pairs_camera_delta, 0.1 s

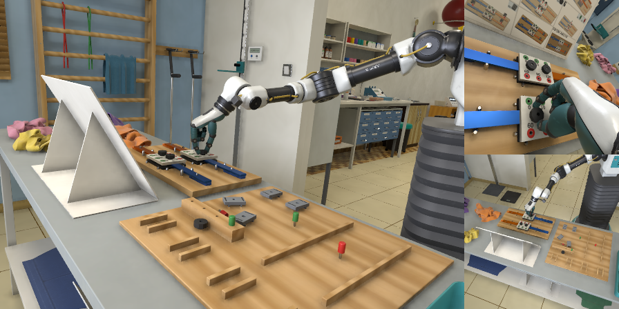R -96 -16 1095, -7 97 24, -98 -3 -17, 5, tips 4 33 124, 26 60 126, 7 44 69, -10 42 62, -22 41 56. Base. Camera 315, 7 -97 -24

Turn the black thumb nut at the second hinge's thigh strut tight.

position x=+1 y=+0 z=+0 rotation rx=+0.0 ry=+0.0 rz=+0.0 grip=-5 thumb thumb_x=+12 thumb_y=+9 thumb_z=-3 index index_x=-6 index_y=-10 index_z=-4 middle middle_x=+0 middle_y=+0 middle_z=-1 ring ring_x=+0 ring_y=+0 ring_z=+0 little little_x=+1 little_y=+0 little_z=-1 | base forward=+0 left=+0 turn_left=+0.0
